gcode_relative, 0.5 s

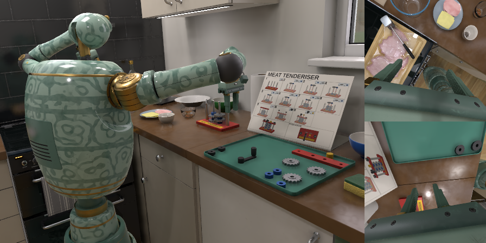R 499 -357 135, 0 0 -100, -98 19 0, 38. L 336 330 284, 29 0 -96, 0 -100 0, 110. Base. Camera -594 -989 446, 74 61 -27, 62 -78 -6

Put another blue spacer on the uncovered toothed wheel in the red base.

T1 G91 G1 X-78.7 Y-84.2 Z-23.4 A-0.1 B-0.1 C-16.3 S37.7
